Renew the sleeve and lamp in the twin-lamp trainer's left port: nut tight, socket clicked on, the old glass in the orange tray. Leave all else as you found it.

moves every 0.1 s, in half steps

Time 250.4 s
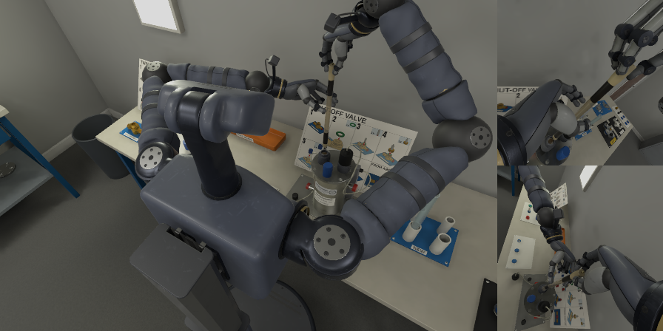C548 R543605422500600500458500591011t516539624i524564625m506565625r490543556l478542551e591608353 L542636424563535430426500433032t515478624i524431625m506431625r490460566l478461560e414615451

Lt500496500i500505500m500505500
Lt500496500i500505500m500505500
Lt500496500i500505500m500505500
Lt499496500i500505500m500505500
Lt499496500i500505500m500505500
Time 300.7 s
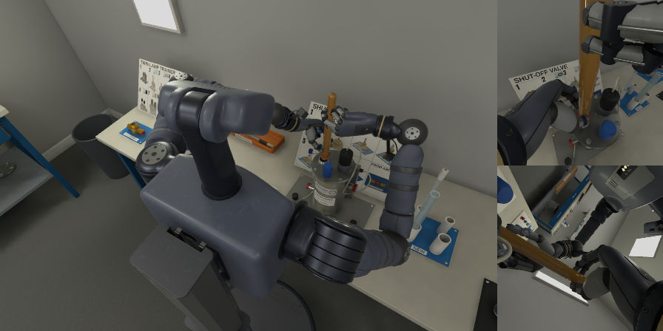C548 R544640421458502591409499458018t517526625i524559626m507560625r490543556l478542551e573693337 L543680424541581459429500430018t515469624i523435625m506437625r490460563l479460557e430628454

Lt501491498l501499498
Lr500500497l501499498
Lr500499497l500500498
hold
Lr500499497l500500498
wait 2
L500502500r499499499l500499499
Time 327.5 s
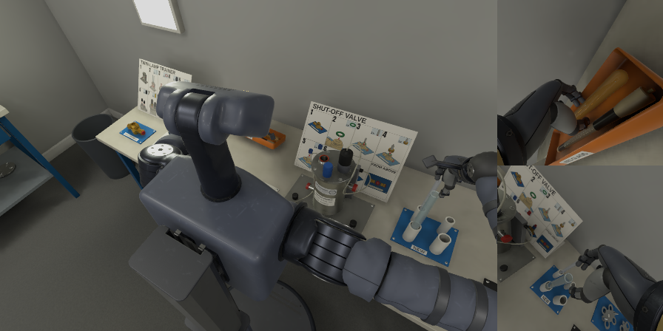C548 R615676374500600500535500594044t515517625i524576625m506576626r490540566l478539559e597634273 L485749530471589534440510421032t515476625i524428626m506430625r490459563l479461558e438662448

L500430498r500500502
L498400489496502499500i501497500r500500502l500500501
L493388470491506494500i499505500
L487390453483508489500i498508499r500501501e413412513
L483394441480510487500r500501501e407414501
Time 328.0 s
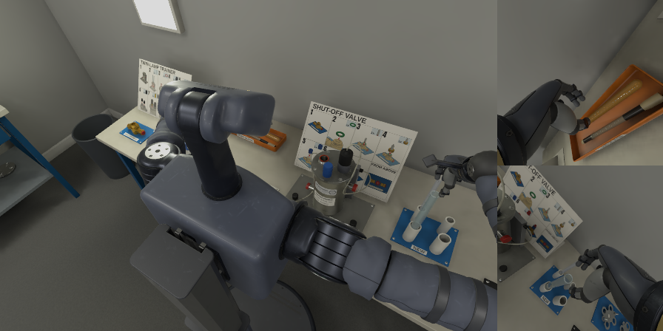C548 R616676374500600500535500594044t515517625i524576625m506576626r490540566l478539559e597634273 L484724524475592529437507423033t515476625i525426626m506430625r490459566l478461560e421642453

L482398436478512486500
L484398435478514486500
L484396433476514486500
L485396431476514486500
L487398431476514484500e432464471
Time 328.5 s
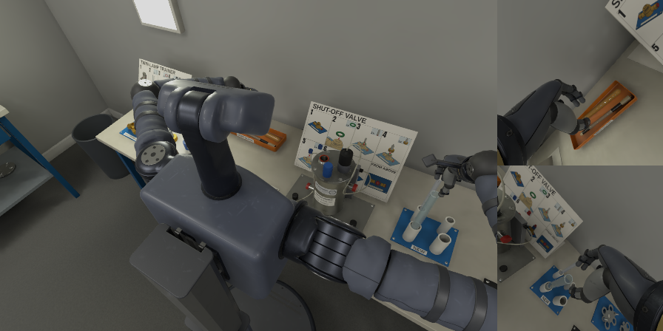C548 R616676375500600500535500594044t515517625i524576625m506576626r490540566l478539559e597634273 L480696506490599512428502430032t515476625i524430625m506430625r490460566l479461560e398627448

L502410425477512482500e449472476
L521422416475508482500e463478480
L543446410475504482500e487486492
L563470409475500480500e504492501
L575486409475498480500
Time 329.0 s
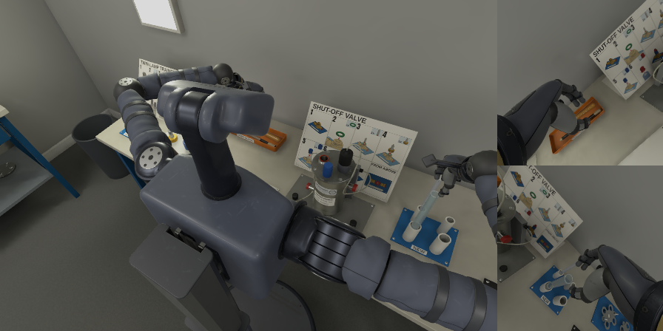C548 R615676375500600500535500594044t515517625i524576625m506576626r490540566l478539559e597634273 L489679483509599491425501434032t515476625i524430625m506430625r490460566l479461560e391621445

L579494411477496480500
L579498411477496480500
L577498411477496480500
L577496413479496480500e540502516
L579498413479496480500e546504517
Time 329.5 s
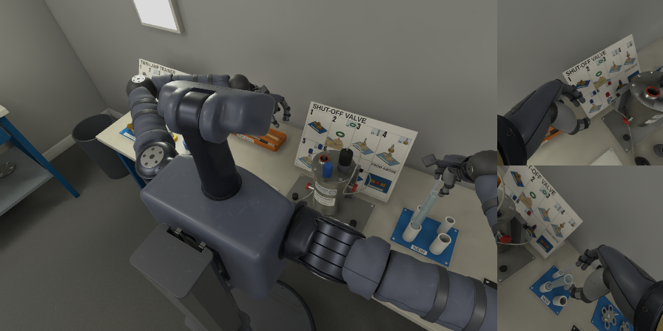C548 R615676375500600500535500594044t515517625i524576625m506576626r490540566l478539559e597634273 L511677458527592472427500431032t515476625i524430625m506430625r490460566l479461560e400623449

L574500419478498482500e550506516
L565500425480498483500
L552496439486496486500
L539498456489496490500
R498500500 L522500473493498493500
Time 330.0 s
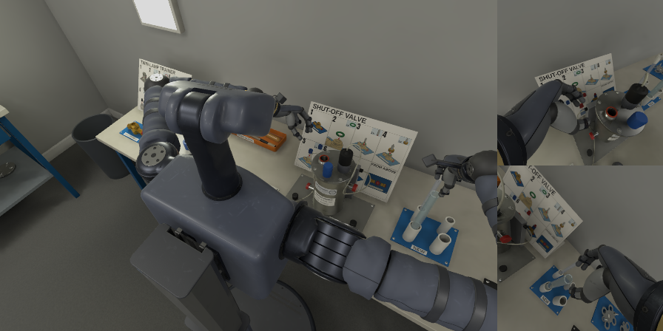C548 R616676375500600500535500594044t515517625i524576625m506576626r490540566l478539559e597635273 L528677439540582459429500429032t515476625i524430625m506430625r490460566l479461560e412626452

hold
hold
hold
hold
hold
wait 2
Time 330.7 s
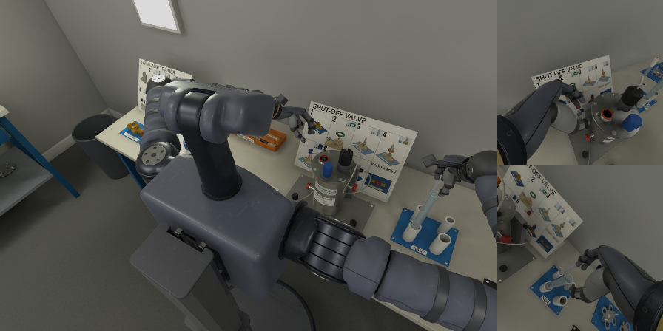C548 R616676375500600500535500594044t515517625i524576625m506576626r490540566l478539559e597634273 L530677438542581458429500429032t515476625i524430625m506430625r490460566l479461560e413627453

hold
R500518500 Lt500505499i500495500m500495500
R500536502 Lt500509499i500491500m500491500
R500544502
R500544502
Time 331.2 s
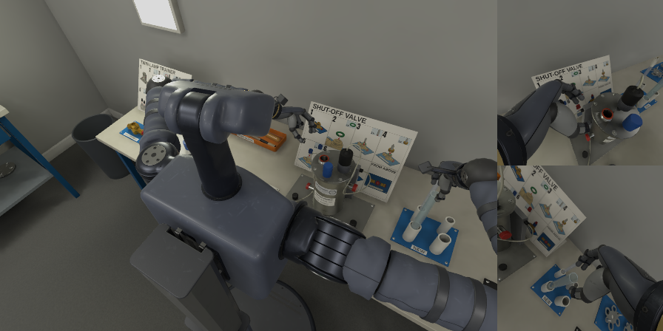C548 R616683375500600500535500594044t515517625i524576625m506576626r490540566l478539559e597635273 L530677438542581458429500429048t515484624i524422625m506422625r490460566l479461560e413627453

R500538500 Lt500502500
R500528500
R500516500
hold
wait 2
Rt500506500i500495500m500495500
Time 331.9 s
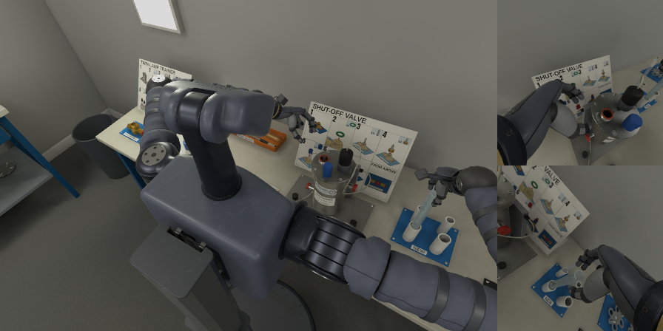C548 R616689375500600500535500594044t515517625i524576625m506576626r490540566l478539559e597636273 L529677438542581458429500429050t515486624i524421625m506421625r490460566l479461560e413627453

hold
Ri500495500m500495500
Rt500505500i500495500m500494500
Rt500504500i500495500m500495500
Rt500504500i500495500m500494500
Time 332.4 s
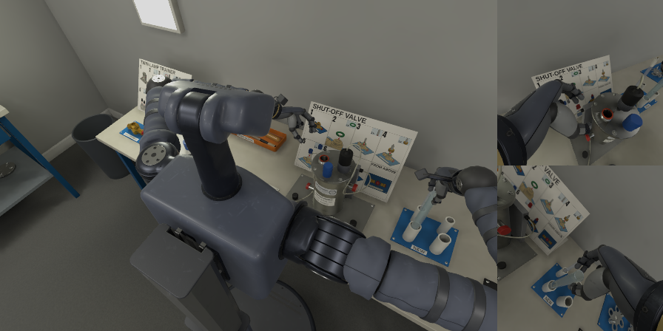C548 R616689375500600500535500594029t515525625i524568625m506568626r490540566l478539559e597636273 L529677438542581458429500429050t515486624i524421625m506421625r490460566l479461560e413627453

Rt500505500i500495500m500494500
Rt500505500i500495500m500494500
Rt500505500i500495500m500494500
Rt500500499i500495500m500499500
Rt500504499i500499500m500498499
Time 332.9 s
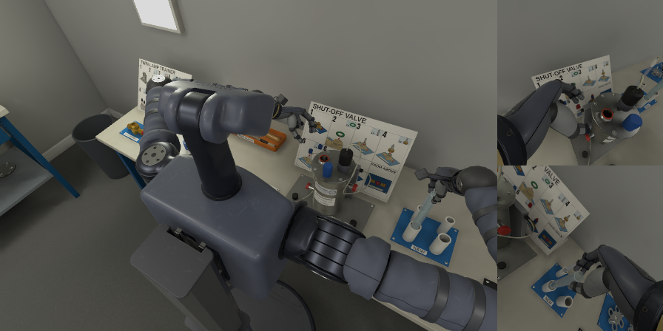C548 R616689375500600500535500594020t515527625i524562626m506562626r490540566l478539559e597636273 L529677438542581458429500429050t515486624i524421625m506421625r490460566l479461560e413627453

Rt500511497i499497498m500496497r500500499l500500499
Rt501516496i499496498m500493497r500500497l501500497
Rt501512497m500494498
Rr500500497
Rr500500497l501501498
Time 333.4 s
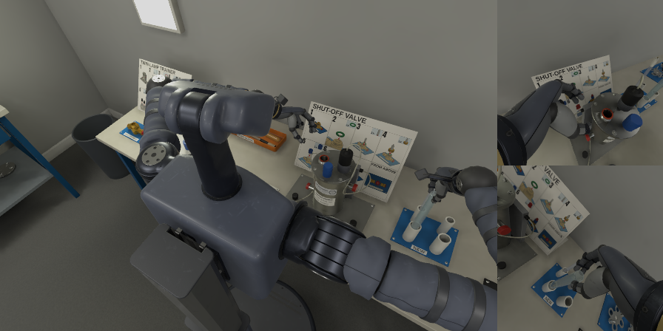C548 R616689375500600500535500594018t516529624i524562625m506562626r490540563l479539557e597636273 L530677438542581458429500429050t515486624i524421625m506421625r490460566l479461560e413627453

R500486500l501500498
R500464500
R500438500r500500497l500500498
R498414500
R498400502t500512497i499495499m500493497l500500498e508502513
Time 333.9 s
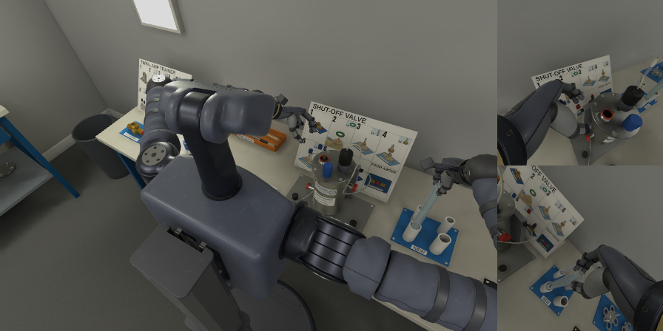C548 R616676375500600500535500594018t516529624i524562625m506562626r490540559l479540554e597635273 L530677438542581458429500429050t515486624i524421625m506421625r490460566l479461560e413627453

R497394508t500514496i499494498r500501498l500501498e514522528
R492400525500494500500t501515496i499493498m499492497e526552569
R484412552500488500500
R479422572500482500500r500501499l500501499
R473428581498480500500
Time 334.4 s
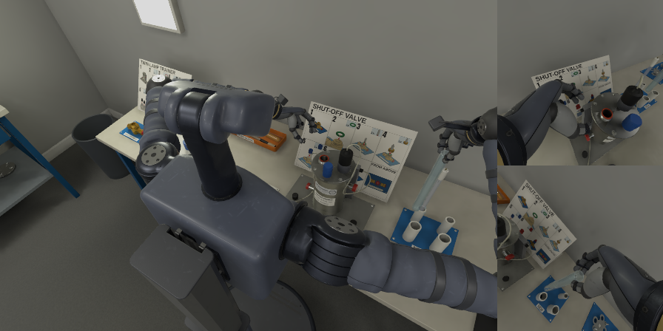C548 R613652383500600501529499596018t516529624i524562625m506562626r490541557l479541552e603646295 L530676438542581459429500429050t515486624i524421625m506421625r490460566l479461560e413627453

R469428580498480500500
R469426578500480500500r499501499
R469428578502480500500
R469430578502480498500
R460436577500480498500
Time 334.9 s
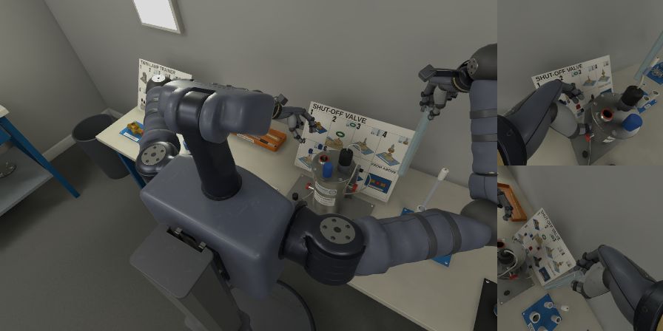C548 R604631407500600500508500600018t516529624i524562625m505562626r490542556l478541551e604640328 L530676438542581459429500429050t515486624i524421625m506421625r490460566l479461560e413627453

R442446572500478500500
R425458565500476500500e482458564
R410470555502474500500e482464550 L498500500
R404480545502474500500e478478549
R402488541502474500500e476486551
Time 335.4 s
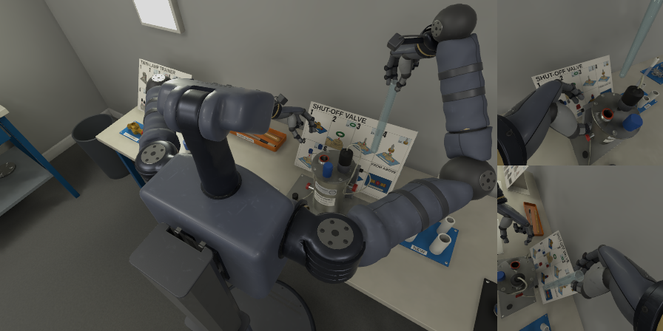C548 R583621423500600500485500599018t516530624i524562625m505562626r490542556l478541551e598630347 L529677438542581458429500429050t515486624i524421625m506421625r490460566l479461560e413627453

R403490539500476500500
R402490533500478500500
R406496518500482500500
R415502497502486502500
R428506481502492502500
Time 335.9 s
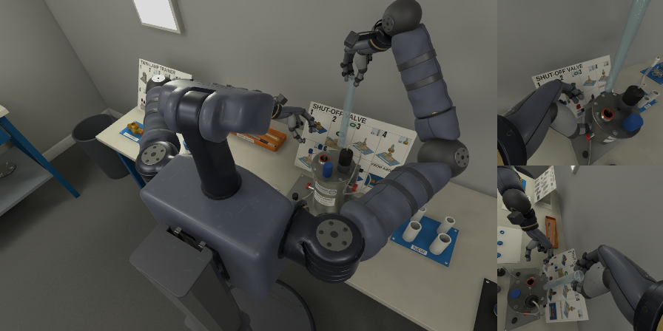C548 R557619430500600500466500594017t516530624i524562625m505562626r490542556l478541551e591628358 L529677438542581458429500429050t515486624i524421625m506421625r490460566l479461560e413627453

R440508472500496500500e503496496
R448508473e508488487
R455506477500498502500e503492494
R468506485500498502500
R485502494
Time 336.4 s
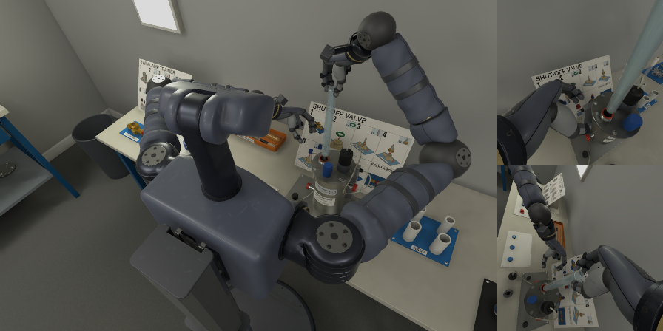C548 R544622423500600500464500593017t516530624i524562625m505562626r490542556l478541551e592627358 L529677438542581458429500429050t515486624i524421625m506421625r490460566l479461560e413627453

hold
hold
Rt500514496i498493498r500501500
hold
L505498493
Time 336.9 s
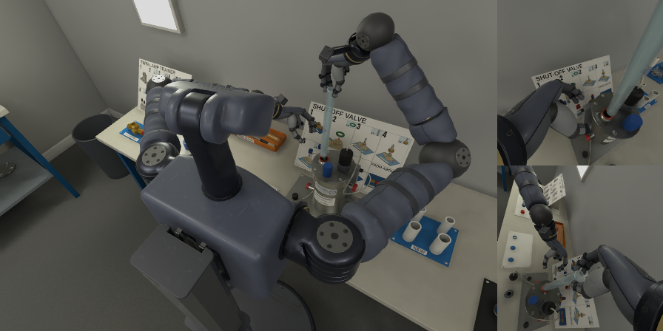C548 R543622423500600500464500593018t515529624i524562625m505562626r490543556l478541551e592628358 L529677438542581458429500429050t515486624i524421625m506421625r490460566l479461560e413627453

R500498502 L518494478
R500500502 L529490468
R500500502 L534488465
L534490465500502500500e540488504
L532494465e544494503
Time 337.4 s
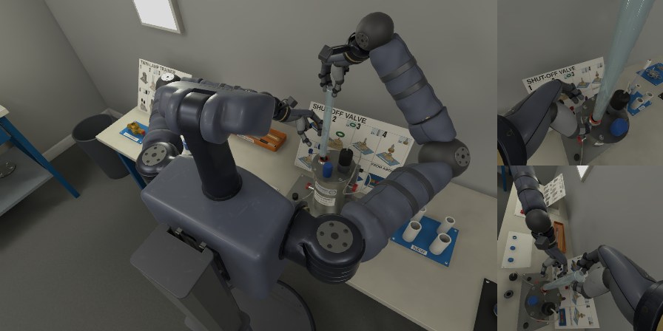C548 R543622424500600500464500593018t515529624i523562625m505562626r490543556l478541551e591627358 L537674430541581458429500430050t515486624i524421625m506421625r490460566l479461560e421626454

L530498466e540500502
L527504470e540506500
L519502481
L509500491
hold
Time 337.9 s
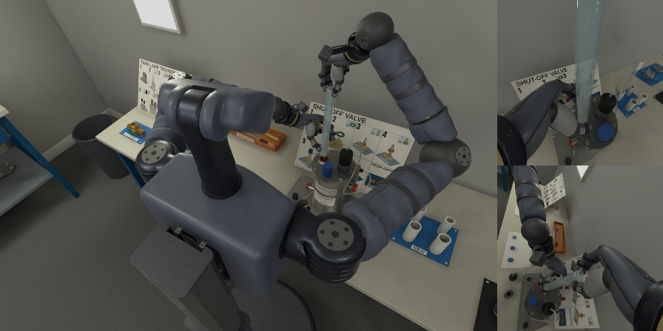C548 R543622424500600500464500593018t515529624i523562625m505562626r490543556l478541551e592627358 L543675424541581458429500430050t515486624i524421625m506421625r490460566l479461560e429627454

hold
hold
Lt500491500i500508500m500508500
Lt500487500i500512500m500512500
Li500512500m500512500
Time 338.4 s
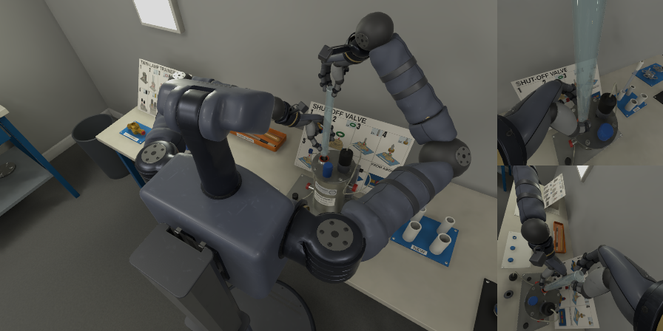C548 R543622424500600500464500593018t515529624i523562625m505562626r490543556l478541551e592627358 L543675424541581458429500430037t515479624i524427625m506427625r490460566l479461560e429627454

Rt499514496m501492496 Lt500490500i500510500
Lt500498499i500502499m500502499r500500499
Lt500501500i500502500m500503500r500499500
Lt500499500i500502500m500502500
Lt501492499i499505500m500504499r500500498l500500498
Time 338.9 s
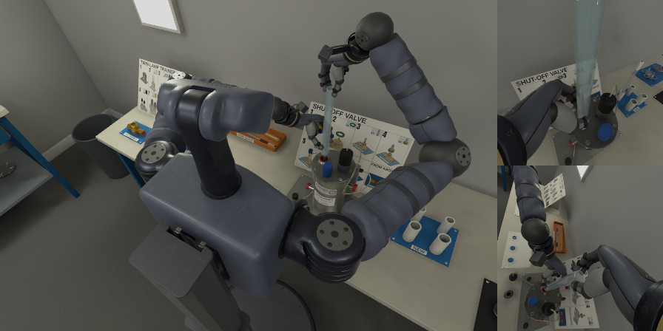C548 R543622424500600500464500593018t515529624i523562625m507562625r490543556l478541551e592627358 L543675424541581458429500430023t515473624i524435625m506435625r490459566l479461560e429627454

Lt501485496i499508498m500506497r500500497
Lt501484495i499508497m500507497l501500497
Lt501485495i499509497m500508497r500500497
Lr500500497l501499498
Ll501500498
Lm500507498r500500497l500500498
hold
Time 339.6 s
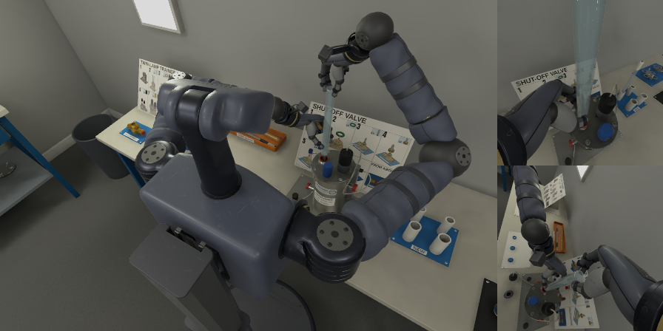C548 R543622424500600500464500593018t514529624i523562625m507562625r490543556l478541551e592627358 L543675424541581458429500430018t515470623i524437625m506437624r490460560l479460555e429627454

Lr500499497l500500498
Rt502517495i499492497m499491496
R500504498t502518494m499490496 L500504500t502484495i498509497r500499498l500499498
R500510498 L500510502
R500514498t502519494 L502514502
R502514498 L502514502r500499499l500499499
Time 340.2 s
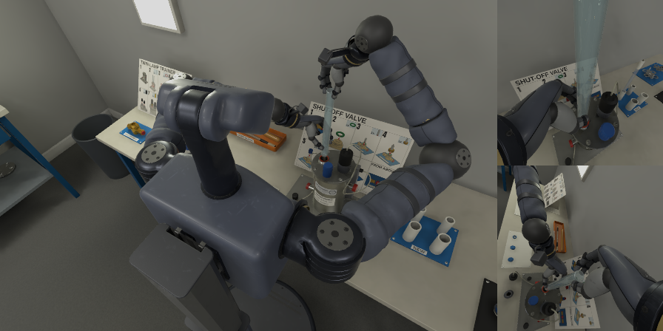C548 R543624424500600500464500593017t515530624i524562625m506562625r490543556l478541551e592628357 L543677424541581458429500430018t515470624i524437625m507437625r490459557l478459552e430628454

R502512498 L500514500
R500512498 L500512500
R498514498 L500512500
R498514500 L500514500
R500514500 L500516502
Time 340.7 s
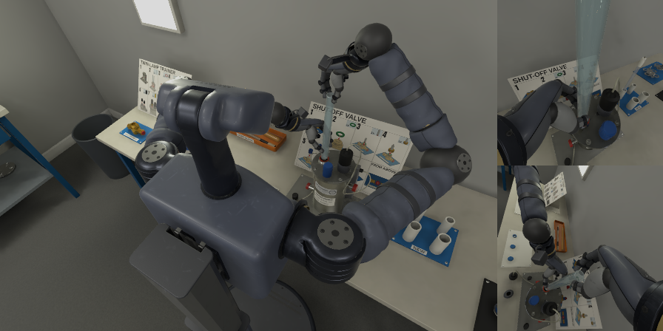C548 R543627423500600500464500593017t515530624i524561625m506562625r490543556l478541551e593631356 L543680424541581458429500430018t515470624i524437625m507437625r490458556l478458551e430631454

R502516500 L499516504
R502520502 L499520504
R503522505 L501522504
R504520503 L501520504
R502520502 L501520504
